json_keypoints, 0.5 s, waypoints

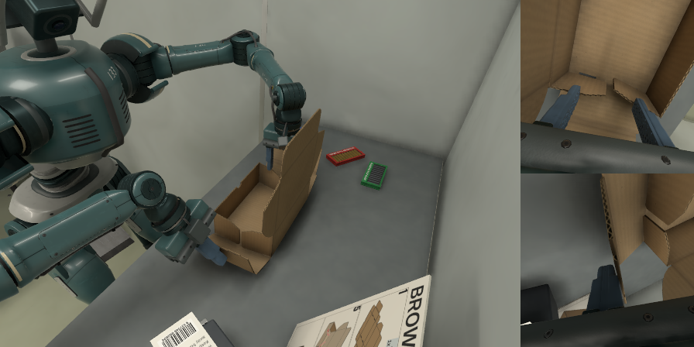R 471 -127 77, 55 19 -82, 10 95 29, 0. L 499 205 82, 1 0 -100, -100 4 -1, 72. Base. Camera 682 -477 596, -28 75 -60, 93 37 3
{"right": {"points": [405.6, -149.9, 174.4, 470.2, -136.3, 73.6, 472.1, -117.3, 79.4]}, "left": {"points": [497.7, 204.9, 201.7, 453.3, 206.3, 81.2, 544.8, 202.7, 82.2]}, "base": [0.0, 0.0, 0.000]}

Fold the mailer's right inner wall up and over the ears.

{"right": {"points": [409.2, -127.8, 196.4, 472.2, -126.8, 89.9, 477.9, -70.8, 110.7]}, "left": {"points": [498.0, 205.1, 192.3, 453.3, 206.4, 72.2, 543.2, 203.0, 72.4]}, "base": [-0.1, 0.2, 0.000]}
